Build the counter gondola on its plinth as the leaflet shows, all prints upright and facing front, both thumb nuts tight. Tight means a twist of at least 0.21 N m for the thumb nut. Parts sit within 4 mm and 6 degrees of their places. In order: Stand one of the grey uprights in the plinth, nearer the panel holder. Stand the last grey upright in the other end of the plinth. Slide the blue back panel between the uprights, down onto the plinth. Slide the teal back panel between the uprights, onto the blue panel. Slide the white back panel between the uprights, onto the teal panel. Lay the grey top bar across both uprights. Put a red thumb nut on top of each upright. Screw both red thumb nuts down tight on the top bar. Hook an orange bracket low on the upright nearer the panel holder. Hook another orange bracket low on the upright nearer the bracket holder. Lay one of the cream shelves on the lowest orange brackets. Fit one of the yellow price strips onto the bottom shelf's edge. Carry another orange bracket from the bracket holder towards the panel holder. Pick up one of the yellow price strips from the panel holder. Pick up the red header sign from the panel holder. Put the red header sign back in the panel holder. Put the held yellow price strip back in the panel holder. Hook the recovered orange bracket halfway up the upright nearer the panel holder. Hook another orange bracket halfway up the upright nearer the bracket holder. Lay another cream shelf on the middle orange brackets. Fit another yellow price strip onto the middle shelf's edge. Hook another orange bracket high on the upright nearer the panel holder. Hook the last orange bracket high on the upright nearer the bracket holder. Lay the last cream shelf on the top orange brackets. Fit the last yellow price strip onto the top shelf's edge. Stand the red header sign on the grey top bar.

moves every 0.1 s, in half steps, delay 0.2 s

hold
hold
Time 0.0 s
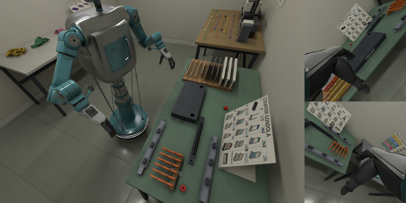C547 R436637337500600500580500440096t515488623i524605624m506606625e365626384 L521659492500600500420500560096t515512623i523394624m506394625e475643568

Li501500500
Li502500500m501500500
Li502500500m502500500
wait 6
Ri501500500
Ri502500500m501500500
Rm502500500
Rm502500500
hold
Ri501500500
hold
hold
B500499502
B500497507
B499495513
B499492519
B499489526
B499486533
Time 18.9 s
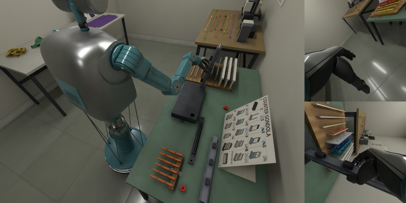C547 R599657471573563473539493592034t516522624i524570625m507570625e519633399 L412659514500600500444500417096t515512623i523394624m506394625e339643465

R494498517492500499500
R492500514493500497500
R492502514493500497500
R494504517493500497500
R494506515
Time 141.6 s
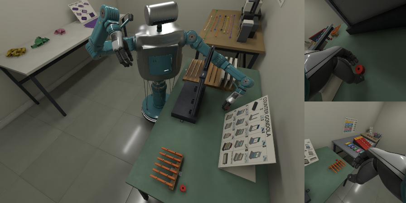C547 R469588397540591489486494401030t515524624i524569626m506570625e409599452 L633714422500600500582500558045t515483625i523423625m506424625e628659497

hold
hold
Lt500493500i500505500m500505500
hold
Lt500493500i500505500m500505500
Lt500494500i500505500m500505500
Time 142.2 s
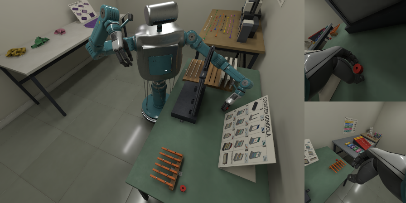C547 R469588397540591489486494401030t515524624i524569626m506570625e409599452 L633716422500600500582500558039t515480625i523426625m506426625e627660497

Lt500495500i500505500m500505500
Lt500495500i500505500m500505500
Li500502500m500505500
Lt500499499i501500500m500505500
Lt501492498i500504499m500502499
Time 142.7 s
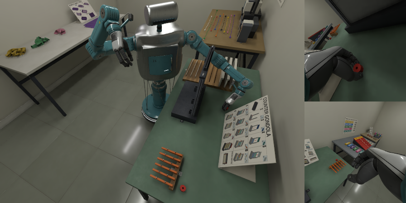C547 R469588397540591489486494401030t515524624i524569626m506570625e409599452 L633715422500600500582500558026t515474625i524432626m506434626e627660497

Lt501485496i499507498m500504498
Lt501487497i499505499m500503498
Lt501487497i499506499m500505498
Lt501486497
Li499507498
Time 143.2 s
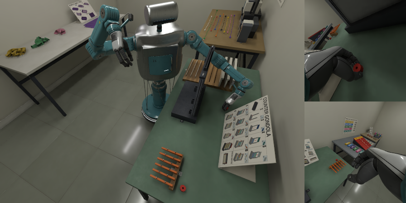C547 R469588397540591489486494401030t515524624i524569626m506570625e409599452 L633716422500600500582500558024t515473624i524433626m506434625e627660497

L500494500
L500480500
L501456498498498499500
L500428500500496500500
L500408500500490500500
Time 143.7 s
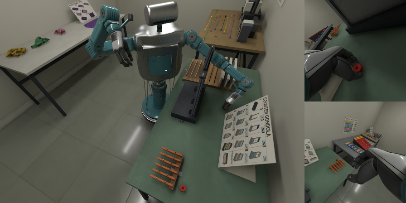C547 R469588397540591489486495401030t515524624i524569626m506570625e409599452 L633711422500600500581500558024t515472625i524433625m506434625e629658498

L500398500500478500500
L500402500500468500500t502486496m500506498
L500414500499462502500t502484495i499508498m500507497
L500428500499462502500t502482495i499509498m500508497
L498440499499464502500i499510498
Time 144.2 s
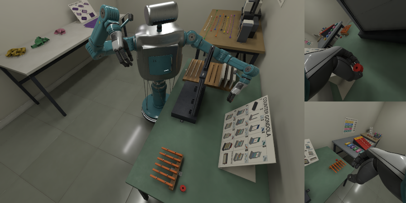C547 R469588397540591489486495401030t515524624i524569626m506570625e409599452 L633684422501600500564500577024t515472624i524433625m507434625e635651505

L498450499499468502500t502482494
L500458500500474500500m499508497
L502468501500480500500
L501478498500488500500
L500490500500494500500
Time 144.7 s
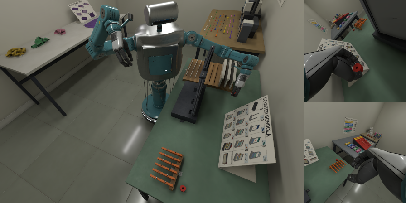C547 R469588397540591489486495401030t515524624i524569626m506570625e409599452 L633673422501600500544500590023t515472624i524433626m506434625e638646510

L500496500
hold
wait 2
B501498503
B506493511
B512487523
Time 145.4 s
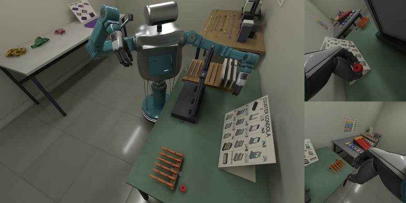C547 R469588397540591489486494401030t515524624i524569626m506570625e409599452 L633672422501600500541500591023t515472624i524433626m506434625e638645510

B518480535
B523474546
B529469556
B533465563
B536462568
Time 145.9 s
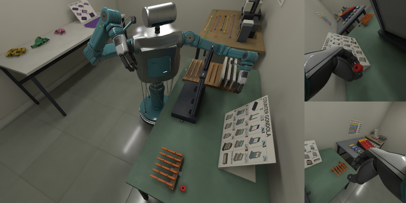C547 R478588383541591494498494400030t515524624i524569626m506570625e413599426 L639672429501600500530500596023t515472624i524433626m506434625e631645518

B538461572
B539460574
B539460574
B538461572
B535463568
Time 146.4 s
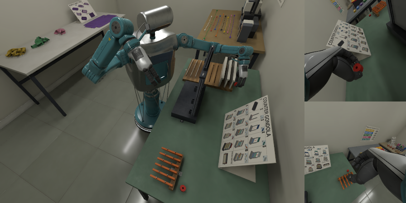C547 R505588357541591506526495404030t515524624i524569626m506570625e431599380 L646672445501600500502500600023t515472624i524433626m506434625e615645529

B531466561
B527471553
Lt502483496i498511497 B523476544
B517481534
B511488522
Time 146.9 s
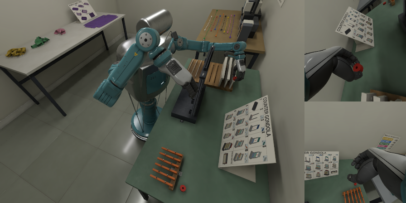C547 R532588342538591516548495412030t515524624i524569626m506570625e454599348 L650672460501600500479500598023t515472624i524433626m506434625e600645534

B504495509
hold
hold
hold
hold
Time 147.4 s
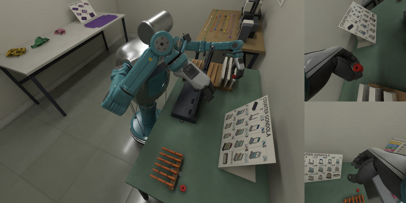C547 R539588339538591517553494415030t515524624i524569626m506570625e458599343 L650672464501600500473500596023t515472625i524433626m506434625e597645535

hold
hold
R500510496t500495500i500505500m500505500
R500526489t500493500i500508500m500507500
R497548480497500501500
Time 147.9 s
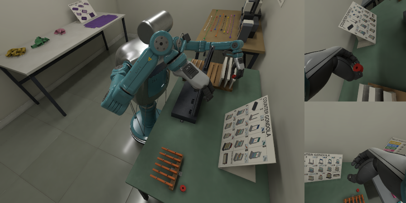C547 R539589339538591517553494415032t515523624i524570626m506571625e458599343 L650672464501600500473500596023t515472625i524433626m506434625e597645535

R495568473
R494584466499502504500
R492592460499504504500
R492596459497504503500
R492596459497504503500
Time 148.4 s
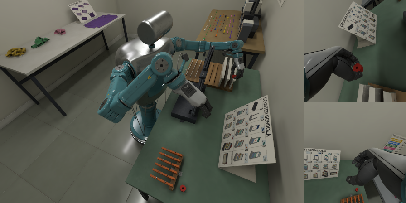C547 R538610330536592515551494414044t515517624i524577626m506577625e451611340 L650672464501600500473500596023t515472625i524433626m506434625e597645535

R491596456498506506500e466538500
R489596455499508508500e470532501
R489594457499508508500e478532502
R490596458497510507500e480534503
R489596455497510507500
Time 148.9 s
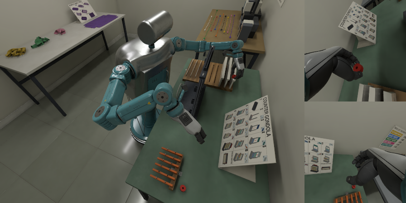C547 R536633319532594512547495412044t515517624i524577626m506577625e443622339 L650672464501600500473500596023t515472625i524433626m506434625e597645535

R489594455499512508500
R489594455498514510500
R489594457498514512500
R490594458498514512500
R490596458498516512500
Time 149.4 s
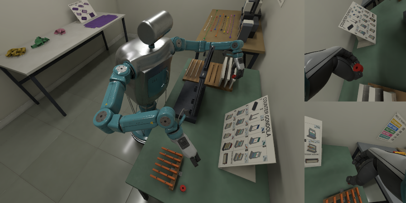C547 R533659307524597507537497407044t515517624i524577626m506577625e441630340 L650672464501600500473500596023t515472625i524433626m506434625e597645535

R490596458498518512500e518526503
R490596458498518512500e525524503
R492596460498520512500
R493596463499522515500
R493592467499522515500
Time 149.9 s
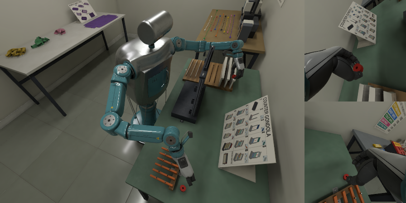C547 R530688295512599502520500402044t515517624i524577626m506577625e448638341 L650672464501600500473500596023t515472625i524433626m506434625e597645535

R495586473499522515500
R498570478498518512500
R499556485498516510500
R499538491500512506500
R500522496499506504500
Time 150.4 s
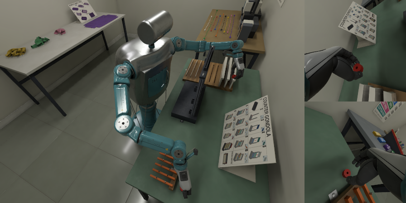C547 R529706289502600500504500400044t515517624i524577626m506577625e461646344 L650672464501600500473500596023t515472625i524433626m506434625e597645535

R499510497
hold
hold
hold
hold
R500506500502502501500
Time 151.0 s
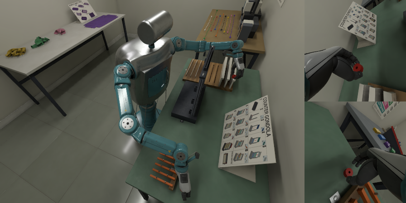C547 R529709288500600500501500400044t515517624i524577626m506577625e463647345 L650672464501600500473500596023t515472625i524433626m506434625e597645535

R500516500502504501500
R500526500
R500528500499502502500
R500522500e510502502
R500514500
R499506497
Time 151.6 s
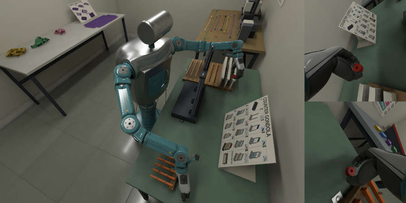C547 R529715288499600500499500400044t515517624i524577626m506577625e466649346 L650672464501600500473500596023t515472625i524433626m506434625e597645535

R500502500
hold
hold
Rt500503500i500497500m500497500
Rt500505500i500495500m500495500
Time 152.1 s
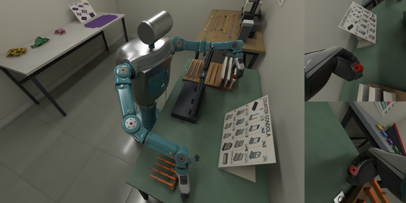C547 R529715288499600500499500400044t515517624i524577626m506577625e466649346 L650672464501600500473500596023t515472625i524433626m506434625e597645535

Ri500494500
Rt500504500i500494500m500495500
Rt500503500i500494500m500495500
Rt500503500i500494500m500495500
Rt500503500i500494500m500495500
Rt500503500i500494500m500495500
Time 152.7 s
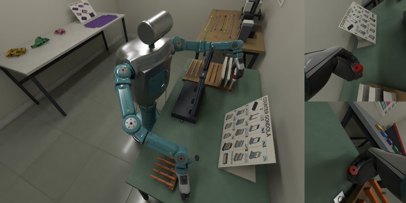C547 R529715288499600500499500400030t515523624i524568626m506569625e466649346 L650672464501600500473500596023t515472625i524433626m506434625e597645535

Rt500499500i500499499m500495500
Rt500503500i500497499m500499500
Rt501511498i499494498m500497498
Rt501515497i499493499m500496498
Rm500495498
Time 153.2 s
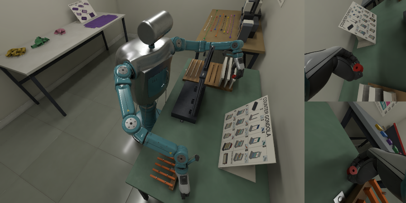C547 R529715288499600500499500400025t515524624i524564625m506565625e466649346 L650672464501600500473500596023t515472625i524433626m506434625e597645535

Rt501514497i499492498m500494498
R500498500t501513497
R500488500
R500472500
R500446500 Lt501483495m500507498
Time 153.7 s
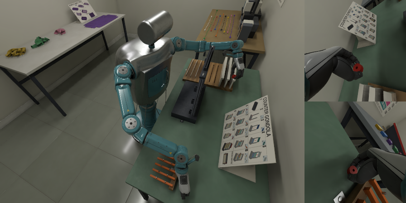C547 R528715288499600500499500400024t515525624i525563626m506564625e465648346 L650672464501600500473500596023t515472625i524433626m506434625e597645535

R499428502500498500500
R499424508500488500500
R497430518502478501500
R494430526500472500500t502515496i498491497
R492430531501466498500t502517495m500493497e445466488
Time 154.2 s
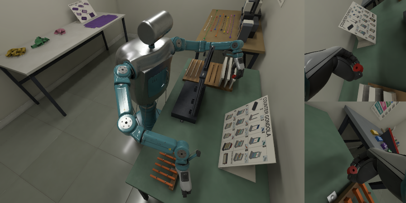C547 R528697290499600500508500400024t515525624i525563626m506564625e459642343 L650672464501600500473500596023t514472625i524433626m506434625e597645535

R492430538502462501500t502519495i498490497m500492497
R491430541502462501500
R490430548502462501500
R489432551502462501500
R489432556503460499500 Lt502483495i498512496m500508497
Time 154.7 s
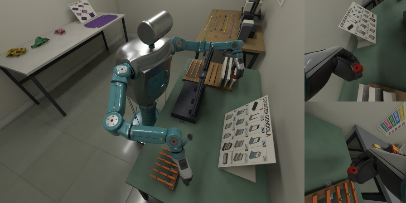C547 R526680299500600500537500407023t515526624i525563626m506564625e444634340 L650672464501600500473500596023t514472625i524433626m506434625e597646535

R489434558503460499500
R488434560500462500500
R490434560500462500500
R489436562502462501500e468470505
R488434564502462501500
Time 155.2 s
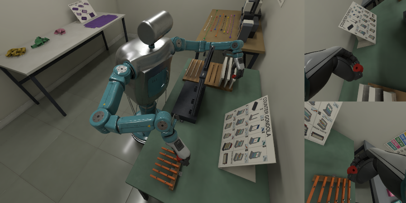C547 R523662314500600499567499426023t515526624i525563626m506564625e434628341 L650672464501600500473500596023t514473625i524434625m506435625e597646535

R488434564502462501500
R487436561503462499500
R489438556503462499500
R491442552502464501500
R494450545502470501500
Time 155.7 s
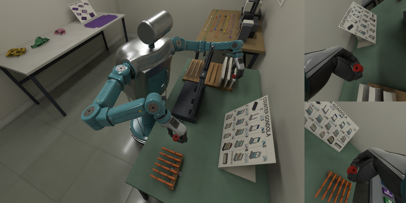C547 R519645331500600499588499453023t515526624i525563626m506564625e428621342 L650672464501600500473500596023t514473625i524434625m506435625e597645535

R495460535502478501500t503518495
R496472522502486501500 Lt503482495i498510497m500507497
R498484512502490501500t503513497i498492498m500494498
R498492506
hold
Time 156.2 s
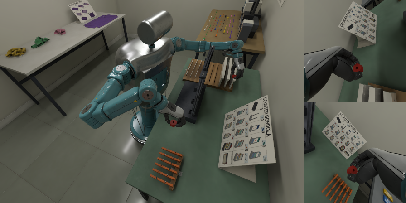C547 R517634340500600500597500474023t516525624i525564626m506564625e429619342 L650672464501600500473500596023t515473625i523434625m506435625e597645535

R500500500t501513497m499495498 Lt502484495i499509497m500505498
Lt502487497i499508498m500504499
hold
R500496500 L500496500
R500488500e499492502 L500488500e498490499
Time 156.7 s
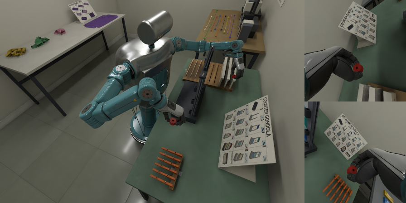C547 R517634341500600500597500475024t517525624i524564626m506564625e429619342 L650672464501600500473500596024t515473625i523433625m506434625e597645535

R499480502498500499500e501488503 L500480500e496482499
R499474502e500482504 L499472502e496476499
R499470502e502476505 L499470502500500500500e497472497
R500460500e502468505 L500464500e495466496
R500454500t500513497e504464506 L500456500e496462494
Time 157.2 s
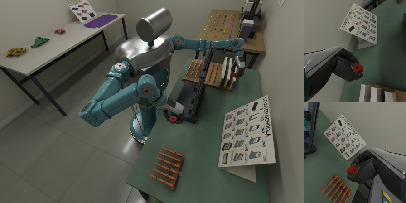C547 R517629341500600499597500475024t516525624i524564626m506564625e430615343 L650667464501600500473500596024t515473625i523433625m506434625e597640534

R500448500e506462507 L499448502e498458495
R500450500e506464507 L500448500e498458495
R500458500e502464507 L501456498e496462494
R500460500e500464506 L500462500e495464496
R500460500e502466507 L499462502e494464498
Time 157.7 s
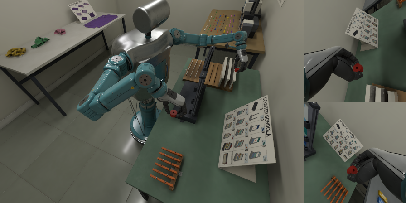C547 R517616341500600500597500475024t516525624i524564626m506564625e431604344 L650654464501600500473500596024t515473625i523433625m506434625e596630532

R500458500e502464507 L500458500e495462496
R500462500e499464508 L501460498e495460496
R500462500e500462506 L500460500e495460496
R500460500e500462506 L500460500e494460498
R500458500e500462506 L500458500e497460497
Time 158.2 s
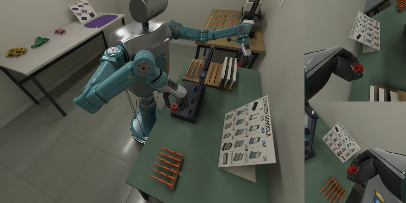C547 R516606341500600500597500475024t516525624i524564626m506564625e432594346 L650644464501600500473500596024t515473625i523433625m506434625e595619531

R500462500e500466506 L500462500e497462497
R500464500e500466506 L500464500e494464498
R500458500t500513497e502464505 L500460500e495460496
R500456500e502462505 L500458500e497458497
R500464500e500464506 L500462500e496460499
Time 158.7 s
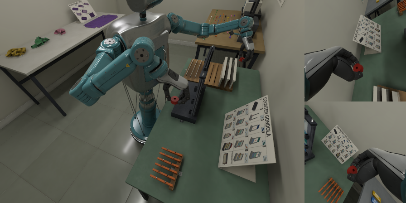C547 R516595341500600500597500475024t516525624i524564626m506564625e432584348 L650633464501600500473500596024t515473625i523433625m506434625e594608530

R503462499e500464504 L500462500e497462497
R503462499e500464504 L500462500e497462497
R500462500e500464504 L500462500e497462497
R500462500e500466504 L500462500e497462497
R500462500e500464504 L500460500e497462497
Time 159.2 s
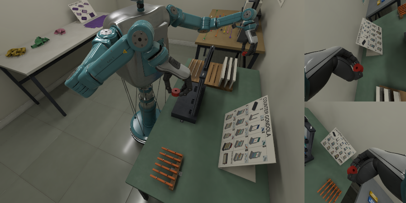C547 R517585341500600500597500475024t515525624i524564626m506564625e433574349 L650623464501600500473500596024t515473625i523433625m506434625e593598529

R500462500e500464504 L501462498e497462497
R500462500e500464504 L501462498e497460497
R500462500e500464504 L500462500e496460499
R500460500e500462504 L500460500e496460499
R500462500e501464503 L500462500e497460497
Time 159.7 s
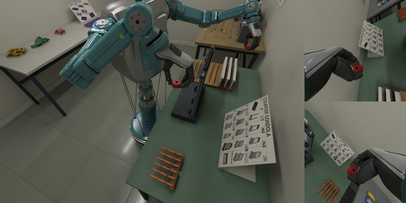C547 R517574341500600500597500475024t515525624i524564626m506564625e433565350 L650612464501600500473500596024t515473625i523433625m506434625e593587528

R500460500e501464503 L500460500e497458497
R500456500e503460503 L500458500e497456497
R500456500e503458503 L500456500e499454497
R501456498e501460503 L500456500e499456497
R501458498e501462503 L500458500t501487497i500508498m500505498e499458497
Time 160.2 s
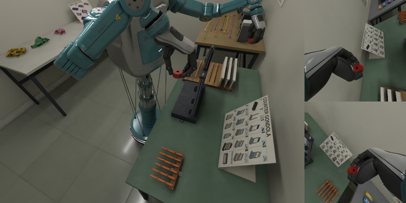C547 R517563341500600500597500475024t515525624i524564626m506564625e434554351 L650601464501600500473500596024t515473625i523433625m506434625e592576527

R500458500e503462503 L500458500e499458497
R502458501e503462503 L500456500e499458497
R502460501e504462501 L500458500e500460496
R500462500e503466503 L500462500e499462497
R500466500e501468503 L500466500e499462497
